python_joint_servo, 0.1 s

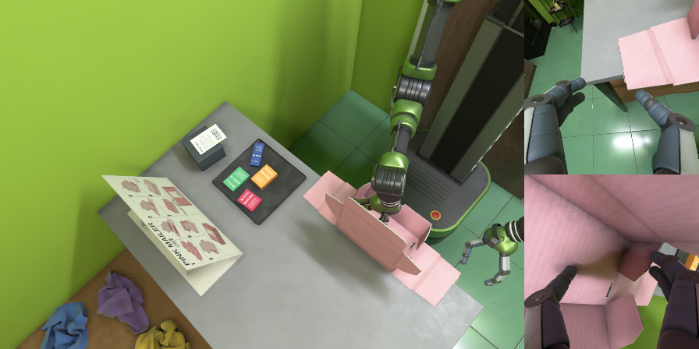R joints -25 22 80 11 -96 80, 602 -23 50, 39 -34 -86, 46 -74 50, 104, tips 0 -60 147, 12 61 147, -12 62 147. L joints 30 -12 110 45 -88 29, 500 329 49, 76 9 -65, -15 -94 -31, 71, tips 0 43 146, 12 -44 147, -12 -46 147. Torso joints 654. Base. Camera 1032 160 1304, -23 -38 -90, -71 70 -12
right.servo_j([-0.439, 0.384, 1.390, 0.198, -1.674, 1.398])
right.gripper.move(0.104)
right.move_thumb(0.000, -0.060, 0.147)
right.move_index(0.012, 0.061, 0.147)
right.move_middle(-0.012, 0.062, 0.147)
left.servo_j([0.527, -0.203, 1.924, 0.780, -1.529, 0.505])
left.gripper.move(0.071)
left.move_thumb(0.000, 0.043, 0.146)
left.move_index(0.012, -0.044, 0.147)
left.move_middle(-0.012, -0.046, 0.147)
torso.move(0.654)
base.move(0.000, 0.000, 0.000)

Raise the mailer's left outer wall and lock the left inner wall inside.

right.servo_j([-0.452, 0.379, 1.348, 0.158, -1.630, 1.404])
right.gripper.move(0.116)
right.move_thumb(0.000, -0.076, 0.142)
right.move_index(0.012, 0.052, 0.148)
right.move_middle(-0.012, 0.060, 0.147)
left.servo_j([0.539, -0.219, 1.770, 0.827, -1.352, 0.266])
left.gripper.move(0.080)
left.move_thumb(0.000, 0.049, 0.146)
left.move_index(0.012, -0.048, 0.147)
left.move_middle(-0.012, -0.048, 0.147)
torso.move(0.653)
